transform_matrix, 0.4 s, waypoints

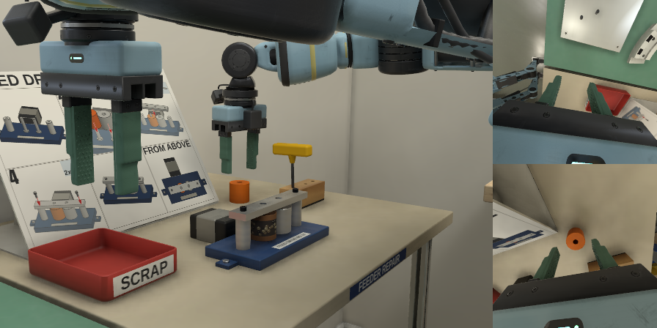R 668 -185 75, 1 1 -100, -18 -98 -1, 62. L 439 390 181, 1 0 -100, 100 -6 1, 50. Base. Camera 55 748 289, 53 -83 -19, -84 -54 0
right matrix: 0.984 -0.181 0.007 0.668 -0.181 -0.983 0.007 -0.185 0.005 -0.008 -1.000 0.075; gripper: 0.062
left matrix: 0.061 0.998 0.010 0.439 0.998 -0.061 -0.003 0.390 -0.003 0.010 -1.000 0.181; gripper: 0.050
base: 0.000 0.000 0.000

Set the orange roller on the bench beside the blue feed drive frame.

right matrix: 0.984 -0.181 0.005 0.667 -0.181 -0.984 0.007 -0.188 0.004 -0.007 -1.000 0.029
left matrix: 0.061 0.998 0.010 0.439 0.998 -0.061 -0.003 0.390 -0.002 0.010 -1.000 0.181
